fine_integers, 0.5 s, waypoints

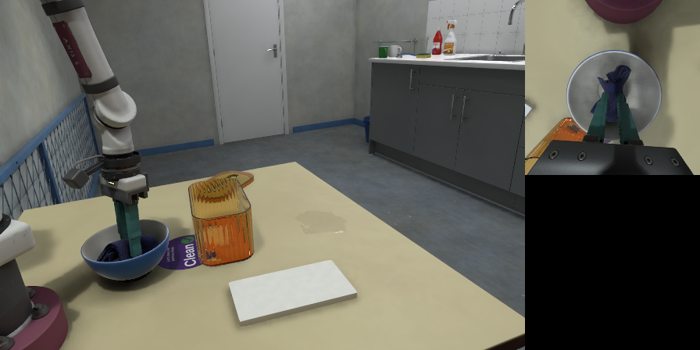R 217 -43 799, -9 2 -100, 19 98 0, 16. Camera -179 -524 1134, 83 43 -35, 44 -90 -7
21737,-4254,79947,-2915,-30409,-125,1562

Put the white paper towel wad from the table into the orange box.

22546,-9205,85562,-388,-30680,28,7211
